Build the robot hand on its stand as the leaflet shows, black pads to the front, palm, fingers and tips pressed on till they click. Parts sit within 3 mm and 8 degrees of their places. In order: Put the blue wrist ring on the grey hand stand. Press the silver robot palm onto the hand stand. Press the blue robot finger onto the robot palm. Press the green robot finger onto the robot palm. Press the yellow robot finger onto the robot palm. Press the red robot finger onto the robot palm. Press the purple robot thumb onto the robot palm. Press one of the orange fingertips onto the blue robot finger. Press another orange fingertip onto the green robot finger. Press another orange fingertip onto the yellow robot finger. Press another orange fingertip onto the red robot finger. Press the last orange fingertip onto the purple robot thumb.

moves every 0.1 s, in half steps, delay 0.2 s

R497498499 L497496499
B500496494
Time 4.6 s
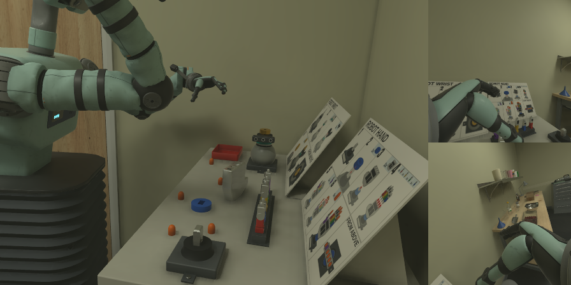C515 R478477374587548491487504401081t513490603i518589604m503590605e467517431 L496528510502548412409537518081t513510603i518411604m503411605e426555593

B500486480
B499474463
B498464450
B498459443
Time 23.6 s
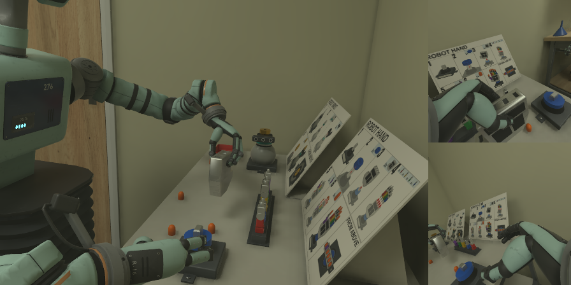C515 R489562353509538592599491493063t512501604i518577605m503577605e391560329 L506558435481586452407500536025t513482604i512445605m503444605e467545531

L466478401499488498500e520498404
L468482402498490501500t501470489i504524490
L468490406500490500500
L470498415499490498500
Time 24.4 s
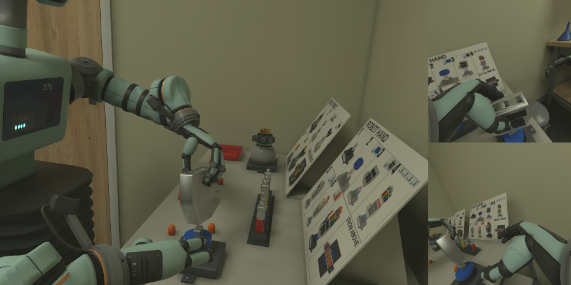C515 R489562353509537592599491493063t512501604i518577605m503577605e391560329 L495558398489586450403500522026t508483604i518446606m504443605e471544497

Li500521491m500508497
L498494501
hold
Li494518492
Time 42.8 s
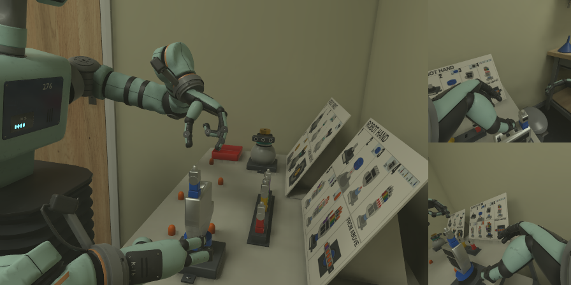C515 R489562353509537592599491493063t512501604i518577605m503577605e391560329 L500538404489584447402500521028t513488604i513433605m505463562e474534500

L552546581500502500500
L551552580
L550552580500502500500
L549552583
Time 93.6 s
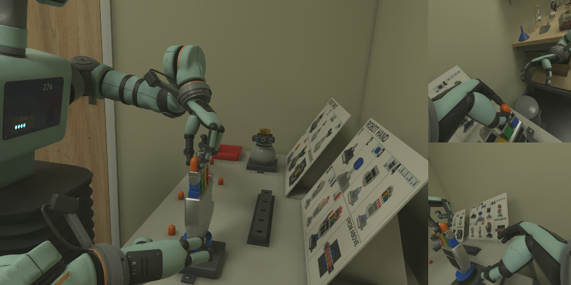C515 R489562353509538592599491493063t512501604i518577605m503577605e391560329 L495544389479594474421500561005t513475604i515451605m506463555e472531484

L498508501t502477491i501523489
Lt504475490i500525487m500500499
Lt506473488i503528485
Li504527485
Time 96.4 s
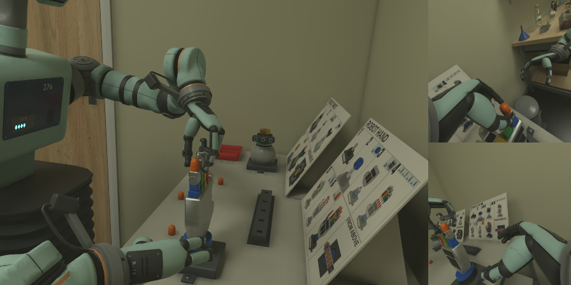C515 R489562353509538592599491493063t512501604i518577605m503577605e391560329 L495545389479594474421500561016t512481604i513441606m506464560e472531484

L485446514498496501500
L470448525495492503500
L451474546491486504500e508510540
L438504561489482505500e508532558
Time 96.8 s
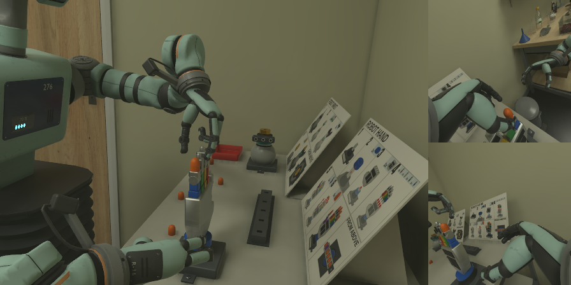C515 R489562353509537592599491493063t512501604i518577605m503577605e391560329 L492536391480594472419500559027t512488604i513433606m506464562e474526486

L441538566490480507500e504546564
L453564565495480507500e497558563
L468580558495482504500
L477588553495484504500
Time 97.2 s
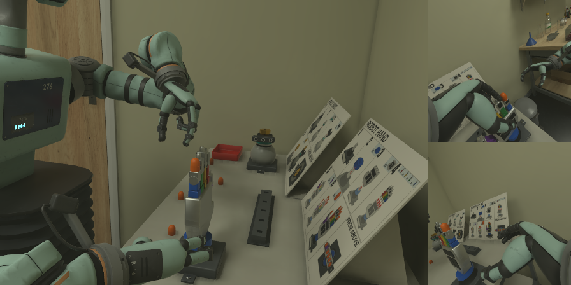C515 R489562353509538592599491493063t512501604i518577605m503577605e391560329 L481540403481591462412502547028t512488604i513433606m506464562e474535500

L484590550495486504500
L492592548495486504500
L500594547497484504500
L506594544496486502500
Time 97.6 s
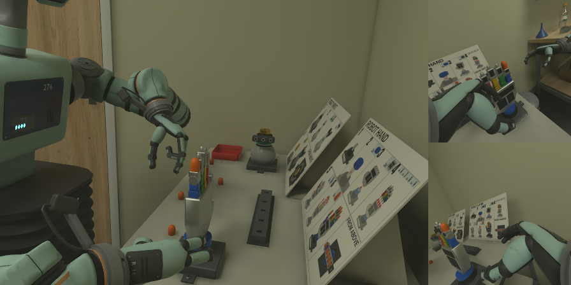C515 R489562353509538592599491493063t512501604i518577605m503577605e391560329 L477559414484588456407501536028t512489604i513433606m506464562e469551512

L509592542496486502500
L511588541496486502500
L509574538496488500500
L508556531497490499500
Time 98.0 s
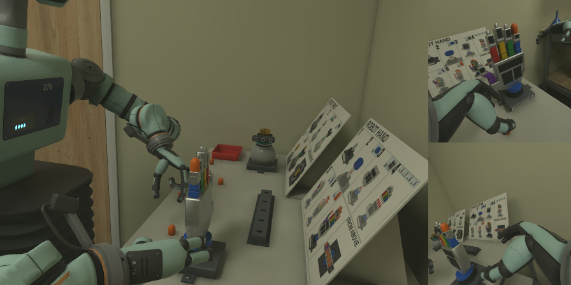C515 R489562353509538592599491493063t512501604i518577605m503577605e391560329 L479580423487587452403500525028t512489604i513433606m506464562e459564523

L504530518498494501500
hold
L501498502500498500500
hold
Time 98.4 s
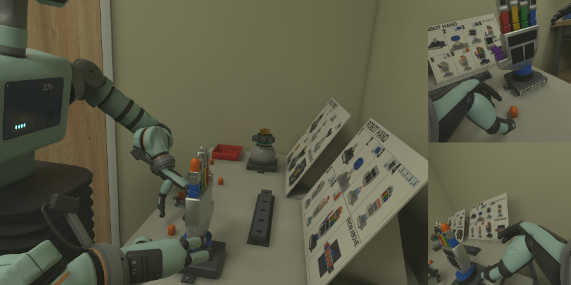C515 R489562353509538592599491493063t512501604i518577605m503577605e391560329 L480591428490586449402500520028t512489604i513433606m506464562e454568528

hold
hold
L497508490t500494500i500505500
L495522480
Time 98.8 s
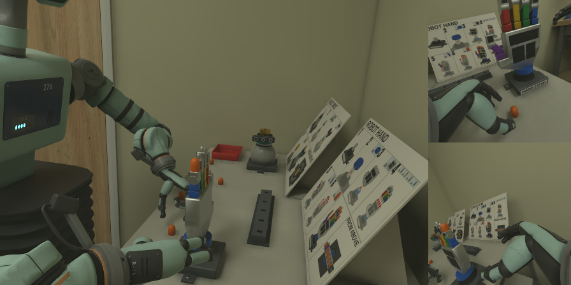C515 R489562353509538592599491493063t512501604i518577605m503577605e391560329 L481591428490586450402500519028t512489604i513433606m506464562e454568528

L494524478i500506500
L497518484t500496500i500506500
L497510493t500496500i500506500
Li500506500
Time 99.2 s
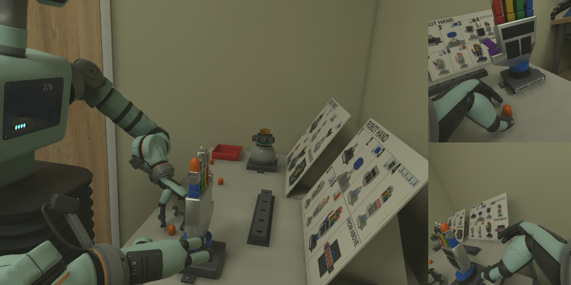C515 R489562353509538592599491493063t512501604i518577605m503577605e391560329 L480596423490586450402500519019t512483604i513440606m506464562e453571523

Lt500496500i500506500
L498496501t500496500i500506500
Lt500496500i500507500
Lt500496500i501507500
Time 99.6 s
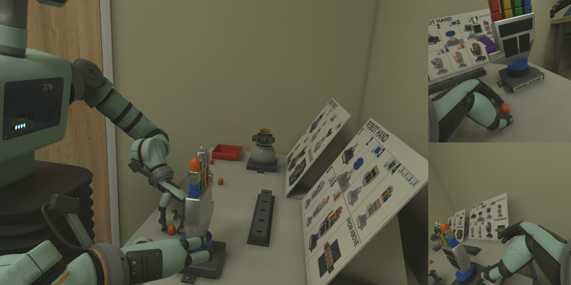C515 R489562353509538592599491493063t512501604i518577605m503577605e391560329 L480596423490586450402500519010t513478604i513448606m506464562e452571523

Lt500496500i501507500
Lt500497499i501505498
L499494503t501492498i502509496m500500498
L497474499t501490497i502510495m500500497
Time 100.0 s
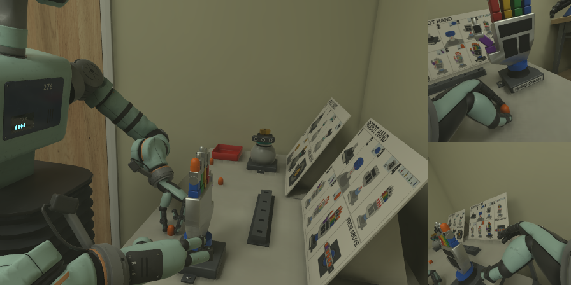C515 R489562353509538592599491493063t512501604i518577605m503577605e391560329 L480596423490586450402500519007t513477605i513451607m506464562e452571523

L496450495i501509496e522480490
L494428487t501488497i501510497m500500497e530472479
L493414481500502500500t501489497m500500497e533468467
L491406477e536464459
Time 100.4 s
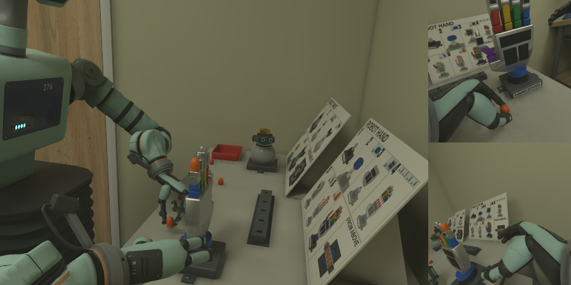C515 R489562353509538592599491493063t512501604i518577605m503577605e391560329 L479585421490586449402500519006t512476604i513451606m506463558e456568521

L494400474m500500497e539458452
L497398470e539450448
L500398471
L502400472500502500500m500500498
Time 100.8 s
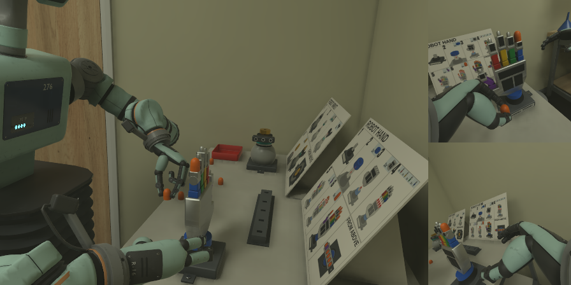C515 R489562353509537592599491493063t512501604i518577605m503577605e391560329 L479566415490586450402500520006t512476604i513451606m506463556e464558511

L507400472
L514402469
L523406465500502500500t502490498m500499499
L538418459
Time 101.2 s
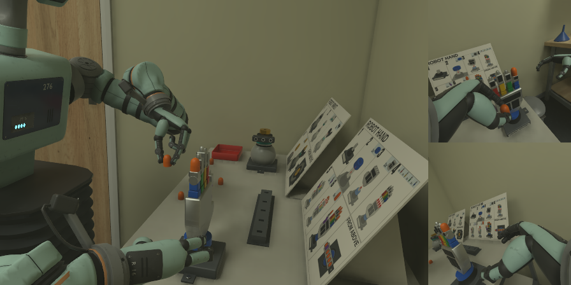C515 R489562353509538592599491493063t512501604i518577605m503577605e391560329 L481545408489586450402500520006t512476604i513451606m506463554e472544500

L552436455497502499500
L557462457
L552490464
L531518481
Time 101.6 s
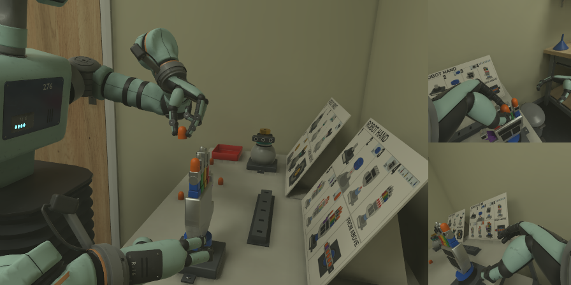C515 R489562353509538592599491493063t512501604i518577605m503577605e391560329 L493531397488586450403499522007t513476605i513452606m506462553e473532490

L510534497
L500526504
hold
hold
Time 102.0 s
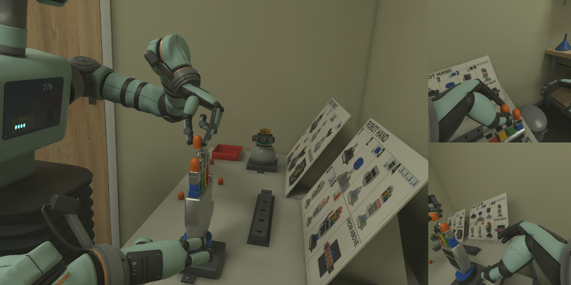C515 R489562353509538592599491493063t512501604i518577605m503577605e391560329 L495537395488586450402500522007t513476605i513452606m506462553e472535488

hold
hold
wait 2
L503500501503500505500
L504502500507500510500
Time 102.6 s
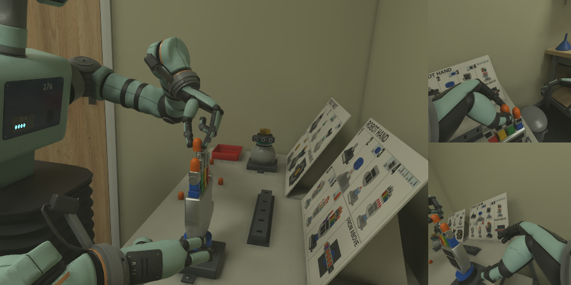C515 R489562353509538592599491493063t512501604i518577605m503577605e391560329 L495537395489586450402500522007t513476605i513452606m506462553e472536488

L503502501
L499500503501500502500
L497502504
L497504504
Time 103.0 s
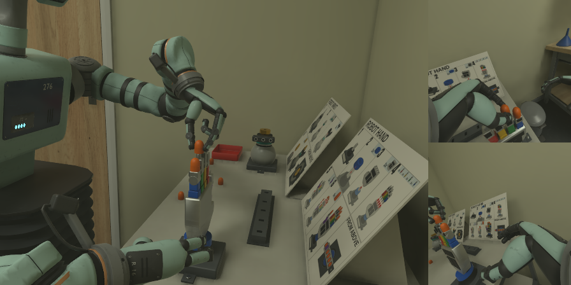C515 R489562353509538592599491493063t512501604i518577605m503577605e391560329 L496538395485587452403495522007t513476605i513452606m506462553e472534487

L497504504
L499500503
hold
hold
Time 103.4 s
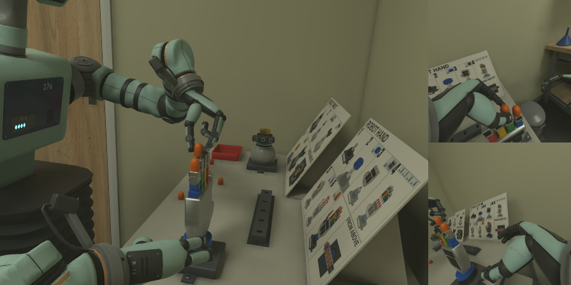C515 R489562353509538592599491493063t512501604i518577605m503577605e391560329 L496539395485587452403495522007t513477605i513452606m506462553e472535487

hold
L497504504t502482494i503517493
L497514504t503473489i505526487m500500501
L499516503t503470487i506528485
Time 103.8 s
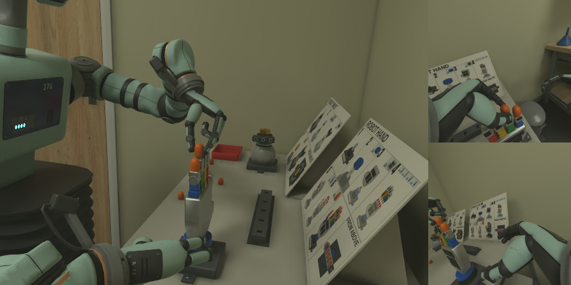C515 R489562353509538592599491493063t512501604i518577605m503577605e391560329 L496540395485587452403495522007t513476605i513452606m506462553e472536488

L499514503i506529484m499500500
L498512501
Lm500500499
hold
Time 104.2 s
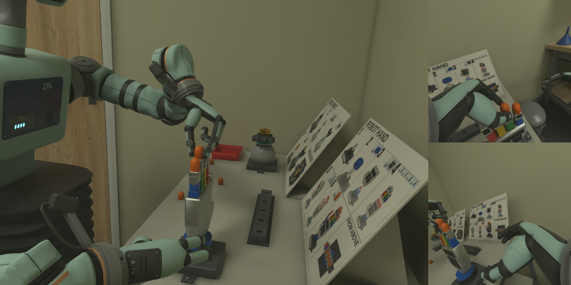C515 R489562353509538592599491493063t512501604i518577605m503577605e391560329 L496542395485586452403495522005t515475604i514452606m505462553e472537488

hold
L498500501
L498494501
L498494501
hold
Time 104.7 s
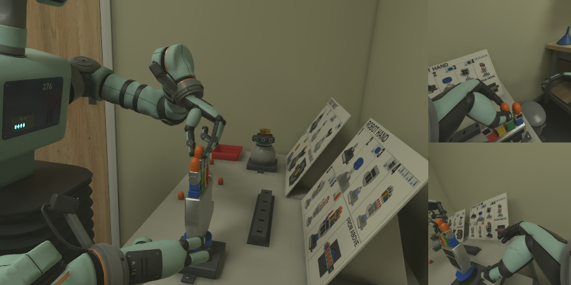C515 R489562353509538592599491493063t512501604i518577605m503577605e391560329 L496541395485587452403495522005t513475604i514453606m506462553e472537488

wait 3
Lt501485495i503515494
Lt501500500i500501500
Lt500501500i499499500
Lt500501500i499499500
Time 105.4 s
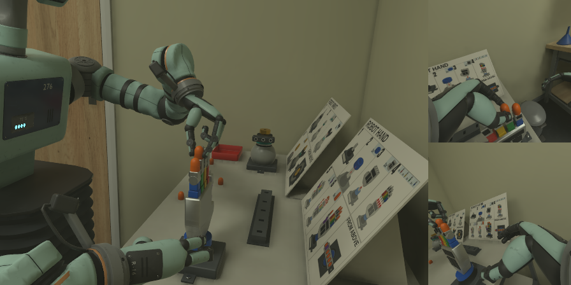C515 R489562353509538592599491493063t512501604i518577605m503577605e391560329 L496541395485587452403495522006t513476604i515452606m506462553e472537488

Lt500501499i499498499
Lt500502499i499498499
Lt500506500i499490499m500501503
Lt500504500
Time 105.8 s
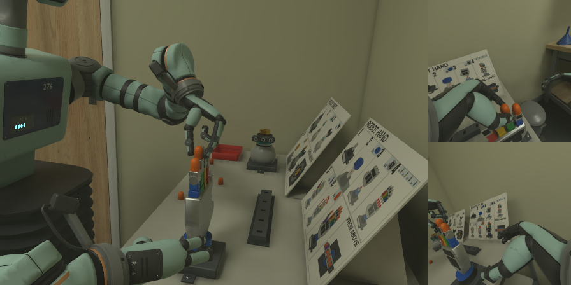C515 R489562353509538592599491493063t512501604i518577605m503577605e391560329 L496541395485587452403495522010t513479604i513450605m506462553e472537488

Lt500501500i500494500m500501507
Lt500498500
L499494503t500502500i500496500m500500505
L499476503t500507500i500492500
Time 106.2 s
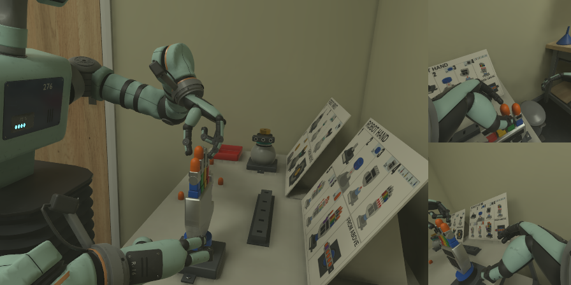C515 R489562353509538592599491493063t512501604i518577605m503577605e391560329 L496541395485587452403495522017t513482604i513441605m506464558e472537488

L499458507m499500502
L501458526500496500500
L504466549499492498500m500500501
L502492574499488498500
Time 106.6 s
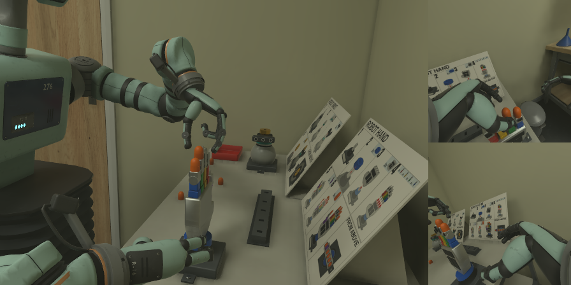C515 R489562353509537592599491493063t512501604i518577605m503577605e391560329 L496536396485587452402495522026t513487604i513434605m505464562e473533489

L497520590502484499500
L489542592502484499500e496544575
L482556586502488499500
L479564581502488499500
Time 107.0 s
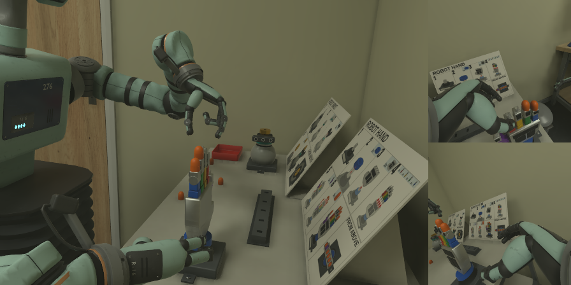C515 R489562353509538592599491493063t512501604i518577605m503577605e391560329 L496538415492587451401497510027t513488604i513433605m505464562e474537503

L479566577502488499500
L477570573502490499500
L476572574502490499500
L476570574503490501500
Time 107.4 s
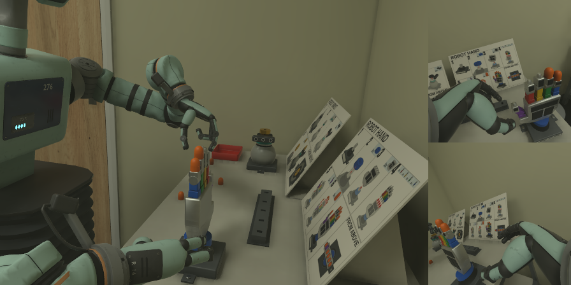C515 R489562353509537592599491493063t512501604i518577605m503577605e391560329 L493551429497587450400498502027t513488604i513433605m505464562e468549520

L476570574503490501500
L476570574502490499500
L476568574502490499500
L476564576502490499500
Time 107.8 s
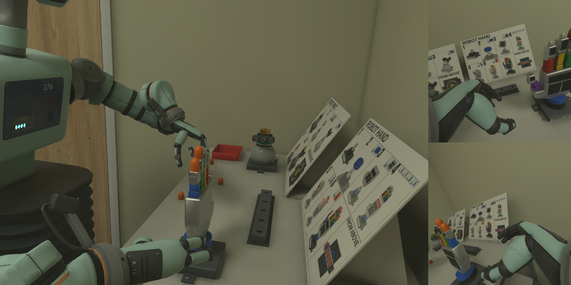C515 R489562353509538592599491493063t512501604i518577605m503577605e391560329 L488567445501587451400498495027t513488604i513433605m505464562e457558537

L475562578502490499500
L476560580502490499500
L478554579502490499500
L482542569502492499500
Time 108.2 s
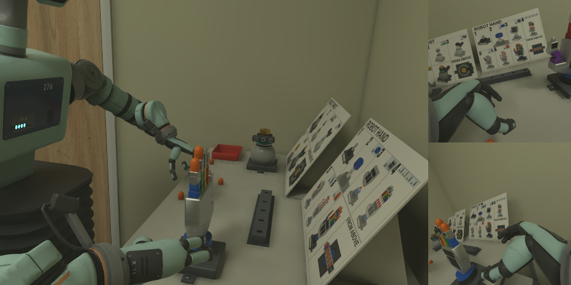C515 R489562353509538592599491493063t512501604i518577605m503577605e391560329 L483581462506587452401499487027t513488604i513433605m505464562e441562554

L487530555502494499500
L491516533500496500500
hold
hold
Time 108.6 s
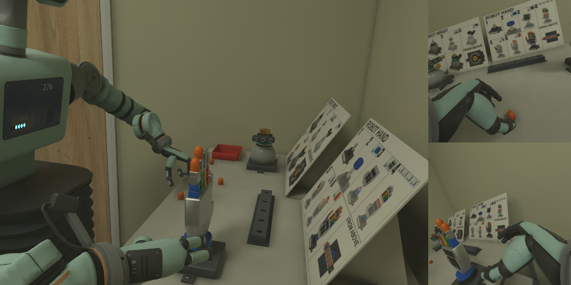C515 R489562353509538592599491493063t512501604i518577605m503577605e391560329 L480590476509588453402500482027t513488604i513433605m505464562e430559564

L499498498
hold
hold
L500510491t500497500i500503500
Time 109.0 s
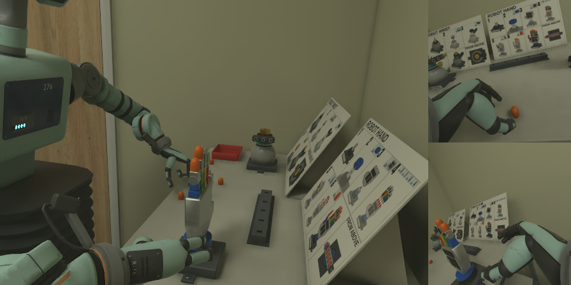C515 R489562353509538592599491493063t512501604i518577605m503577605e391560329 L479590476509588453402500481027t513488604i513433605m505464562e430559564

L501524479500498500500t500495500i500505500
L503526479t500495500
L503520483t500496500i500504500
L500510491t500496500i500504500
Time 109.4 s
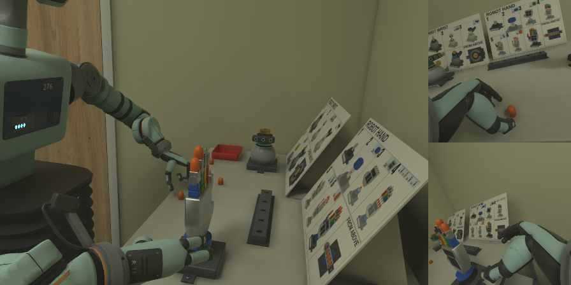C515 R489562353509538592599491493063t512501604i518577605m503577605e391560329 L480594473509588453402500481023t513485604i513437605m505464562e431564560

Li500504500
Lt500497500i500504500
Lt500497500i500504500
Lt499497500i500504500
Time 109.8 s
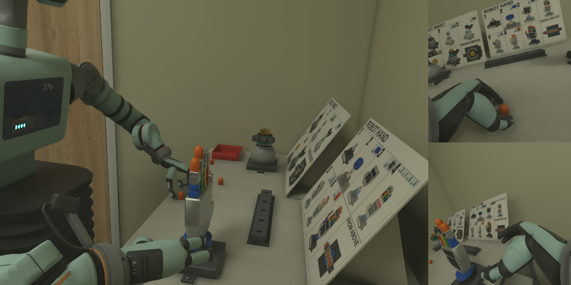C515 R489562353509538592599491493063t512501604i518577605m503577605e391560329 L480596471509588453402500481016t513481604i513441605m505464562e430566558

Lt499497500i500504500
Lt500497500i500504500
Lt500497500i500504500
Lt500496500i500504500
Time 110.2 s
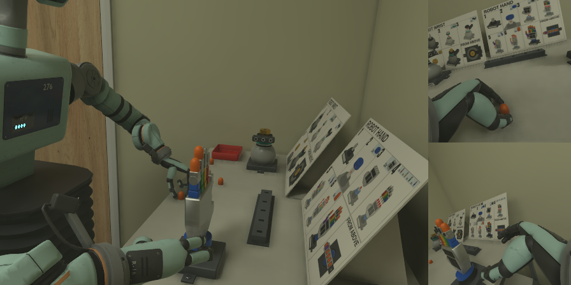C515 R489562353509538592599491493063t512501604i518577605m503577605e391560329 L480596471509588453402500481010t513478604i513446605m505464562e430566558

L498498501i500505500
Lt500499500i500502500
Lt500496499i501505498m500500499
Lt501492498i502509497m500500497
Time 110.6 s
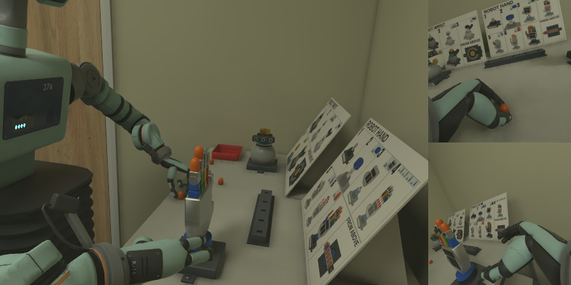C515 R489562353509538592599491493063t512501604i518577605m503577605e391560329 L480596471509588453402500481007t513476604i513449606m505464562e430566558

Lt501491498
Lt501490497i501509497m500500497
Lm500500497
hold
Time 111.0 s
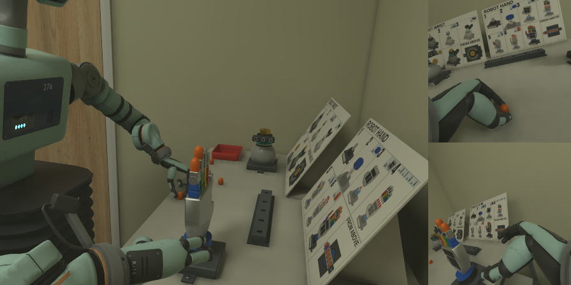C515 R489562353509538592599491493063t512501604i518577605m503577605e391560329 L480596471509588453402500481006t513475604i514450605m506464560e430566558

Lm500500497
L499486498
L500464491500502500500
L504444476500504500500m500500498
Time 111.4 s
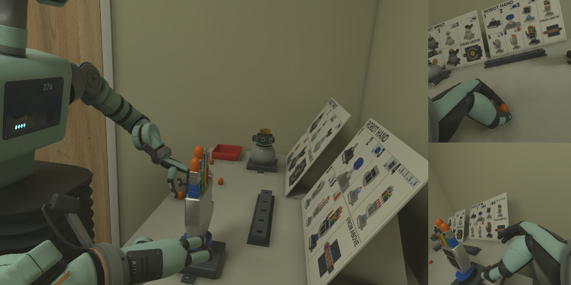C515 R489562353509538592599491493063t512501604i518577605m503577605e391560329 L480596471509588453402500481006t513475604i513450605m506463557e431566558

L510428455500508500500e561490460
L513420440500512500500e575486444
L516416432500512500500m500499498e581484432
L515416429500512500500
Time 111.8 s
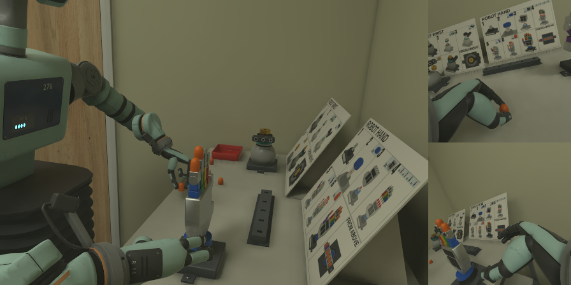C515 R489562353509538592599491493063t512501604i518577605m503577605e391560329 L482584464507588453401500485006t513475604i513450605m506463555e443564550

L514416427500514500500
L516416426497514499500
L516418423497512499500
L516422423500512500500
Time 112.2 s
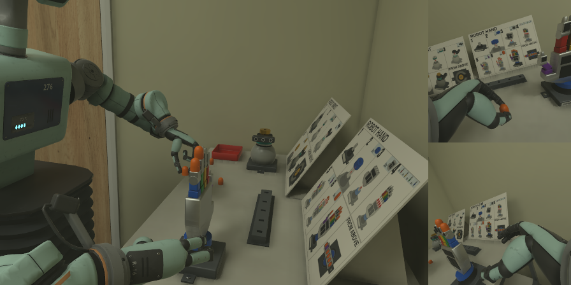C515 R489562353509538592599491493063t512501604i518577605m503577605e391560329 L486564446502588452400500496006t513475604i513450605m506462553e459557533

L516424423500514500500
L516426422497514499500
L517428419497514499500
L518430418497516499500
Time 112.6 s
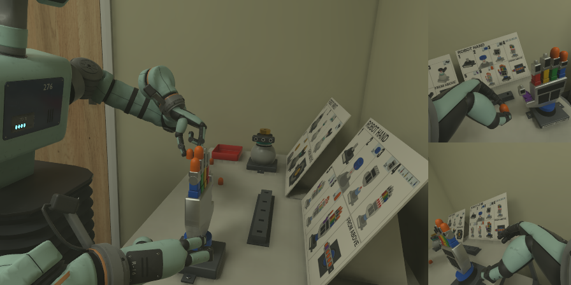C515 R489562353509538592599491493063t512501604i518577605m503577605e391560329 L490550430497588453400499505006t513475604i513450605m506462553e470546515

L520432417497516499500
L518440418499514498500
L516450423499512498500
L513474443497510499500
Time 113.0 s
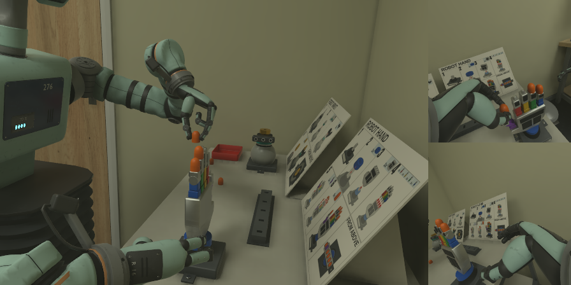C515 R489562353509538592599491493063t512501604i518577605m503577605e391560329 L494535411491588453401499516006t513475604i513450605m506462553e474534497

L508512474
L504530498
L500518504
hold
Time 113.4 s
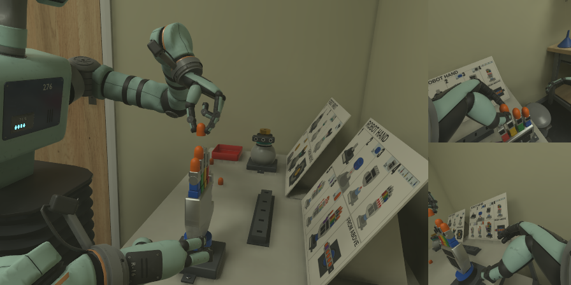C515 R489562353509537592599491493063t512501604i518577605m503577605e391560329 L497533401489588454403499522006t513475604i513450605m506462553e473534491

hold
hold
L499498503
hold
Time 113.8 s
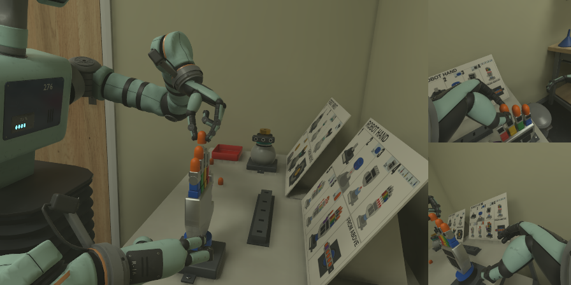C515 R489562353509538592599491493063t512501604i518577605m503577605e391560329 L497535401489588453402500522006t513475604i513450605m506462553e473534491

hold
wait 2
L499500503501500502500
L499504503502500504500
L499508503
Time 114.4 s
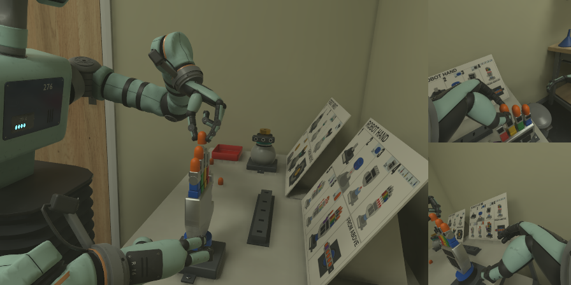C515 R489562353509538592599491493063t512501604i518577605m503577605e391560329 L497535401488588454402499522006t513475604i513450605m506462553e473535491

L497508504
L497504504
hold
hold
